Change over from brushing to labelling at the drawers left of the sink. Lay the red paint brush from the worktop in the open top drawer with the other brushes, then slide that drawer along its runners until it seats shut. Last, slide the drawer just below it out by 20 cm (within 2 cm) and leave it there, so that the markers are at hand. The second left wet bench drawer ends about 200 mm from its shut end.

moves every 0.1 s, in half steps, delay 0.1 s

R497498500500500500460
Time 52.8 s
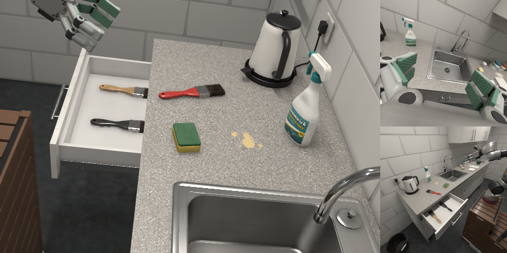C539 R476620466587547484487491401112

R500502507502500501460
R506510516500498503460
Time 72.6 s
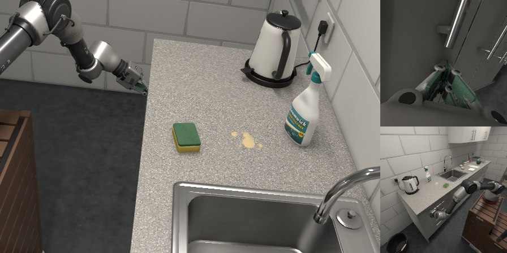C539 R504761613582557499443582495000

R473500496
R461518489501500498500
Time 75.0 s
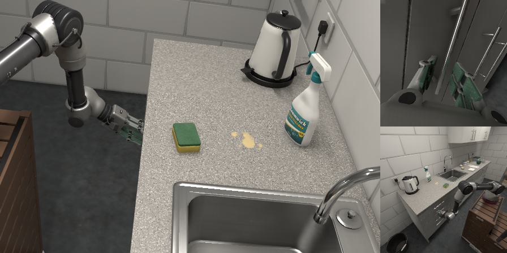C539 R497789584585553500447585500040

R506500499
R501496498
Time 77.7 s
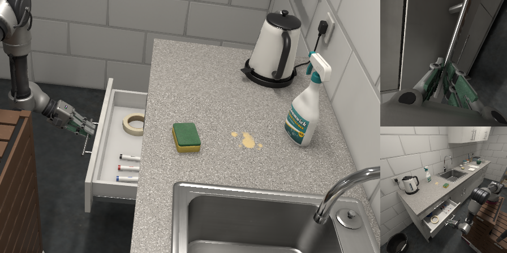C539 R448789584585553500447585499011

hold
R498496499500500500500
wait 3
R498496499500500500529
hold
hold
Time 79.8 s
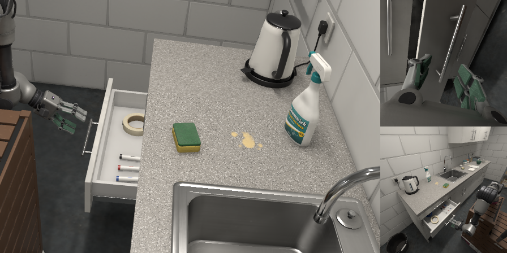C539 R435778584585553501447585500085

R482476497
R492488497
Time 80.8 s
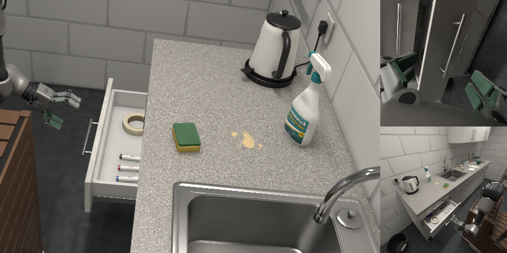C539 R432774584585553500447585501112

hold
hold
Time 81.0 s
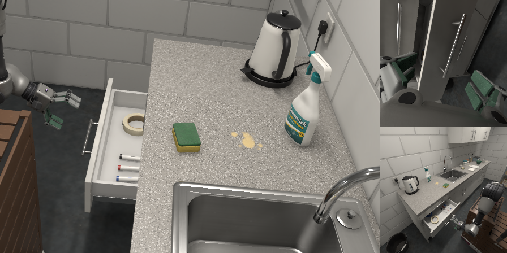C539 R432774584585553500447585501112

done
